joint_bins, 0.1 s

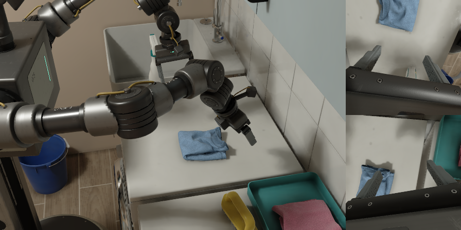R joints 103 15 -103 66 -60 4 -65, 734 -112 163, 41 23 -88, 48 -88 0, 99. L joints 122 16 -108 97 -71 22 84, 552 105 228, 14 -8 -99, -99 -5 -14, 93. Torso joints 701. Base. Camera 514 -1108 995, 1 80 -61, 100 -3 -3

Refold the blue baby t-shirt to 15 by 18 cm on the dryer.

128 129 128 129 128 128 128 229 128 127 128 128 128 128 127 216 128 128 128 128
